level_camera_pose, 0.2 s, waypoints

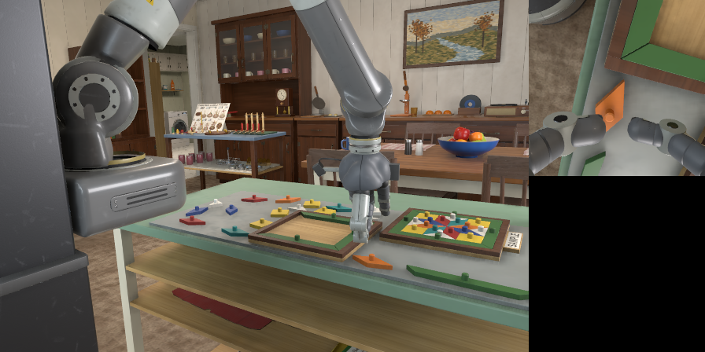R 193 286 786, 2 100 7, 37 -7 93, 18, tips 0 -22 158, 30 123 159, 0 20 160, -30 123 159. Base. Camera 357, -1 19 98, 100 4 0
R548572446502600507537493593018t500500500i500500500m500500500r500500500 B500500500

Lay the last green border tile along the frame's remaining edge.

R559572439503600506544493589018i500502498r500502498
